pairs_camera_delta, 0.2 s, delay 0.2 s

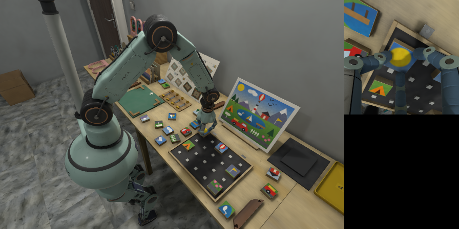R 179 83 986, 4 72 69, 61 53 -59, 43, tips 0 -26 146, 28 13 147, -28 14 147. Base. Camera 805, -4 -73 -69

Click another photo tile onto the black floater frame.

position x=+4 y=+2 z=-1 rotation rx=-0.2 ry=+0.1 rz=-0.4 grip=-15 thumb thumb_x=+0 thumb_y=+6 thumb_z=-2 index index_x=-14 index_y=-6 index_z=-5 middle middle_x=+14 middle_y=-6 middle_z=-5 | base forward=+0 left=+0 turn_left=+0.0
